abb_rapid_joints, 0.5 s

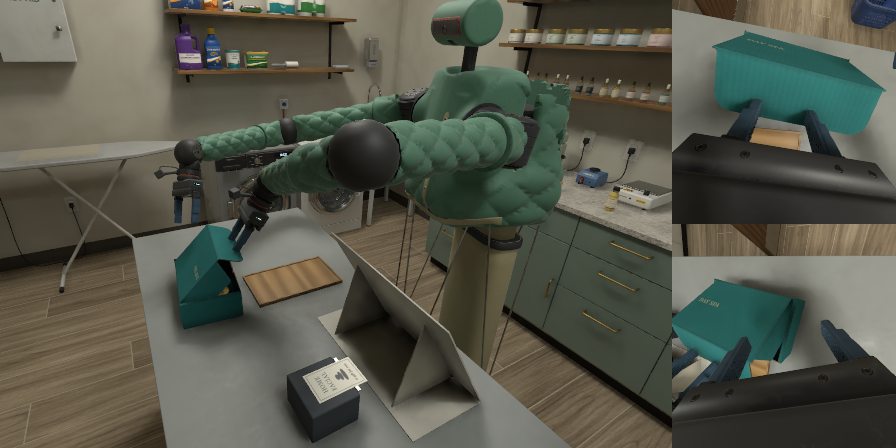R joints 73 37 -75 86 89 -68 13, 916 -108 195, 14 45 -88, 55 -78 -32, 96. L joints 99 30 -115 114 51 -72 104, 777 48 182, 56 8 -82, 14 -99 0, 60. Torso joints 803. Base. Camera 782 1048 715, -26 -86 -44, -96 28 3
T_ROB_R: MoveAbsJ [72.8,37.0,-75.0,85.9,88.8,-67.8,12.8], vmax, fine, tool0;
T_ROB_R: g_MoveTo 96.1;
T_ROB_L: MoveAbsJ [98.6,30.3,-115.4,114.2,51.0,-72.3,103.5], vmax, fine, tool0;
T_ROB_L: g_MoveTo 60.1;
Set_torso [802.9];
Set_base [0.0,0.0,0.0];

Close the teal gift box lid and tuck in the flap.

T_ROB_R: MoveAbsJ [75.5,19.9,-77.0,64.9,98.9,-81.7,5.5], vmax, fine, tool0;
T_ROB_R: g_MoveTo 103.1;
T_ROB_L: MoveAbsJ [98.7,30.3,-115.4,114.3,51.0,-72.5,103.6], vmax, fine, tool0;
